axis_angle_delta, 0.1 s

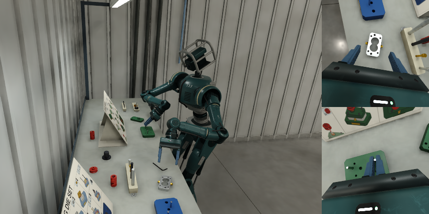R 410 -38 56, 67 -13 -73, -21 -98 -1, 6. L 489 549 108, 33 52 -79, 83 -56 -2, 82. Base. Camera 968 1523 817, -37 -86 -35, -92 38 6

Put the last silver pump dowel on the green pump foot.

right position: 0.0 0.0 -0.7; rotation: -0.28 0.96 0.01 0.5; gripper: 0.0
left position: 0.0 0.0 0.1
base: 0.0 0.0 0.0
